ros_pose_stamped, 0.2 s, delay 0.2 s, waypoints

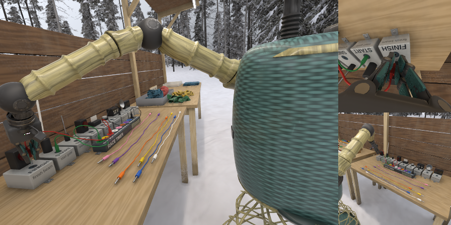R 886 218 121, 42 -19 -89, 40 92 0, 12. Base. Camera 251 591 368, 28 -92 -26, -96 -26 -9
pose: {position: {x: 0.8859, y: 0.2177, z: 0.1206}, orientation: {x: 0.198, y: 0.951, z: -0.051, w: 0.234}}
gripper: {position: 0.0124}
base: {forward: 0.0000, left: 0.0000, turn_left: 0.000}

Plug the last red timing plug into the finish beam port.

pose: {position: {x: 0.8861, y: 0.2177, z: 0.1103}, orientation: {x: 0.198, y: 0.950, z: -0.049, w: 0.234}}
gripper: {position: 0.0000}
base: {forward: 0.0000, left: 0.0000, turn_left: 0.001}
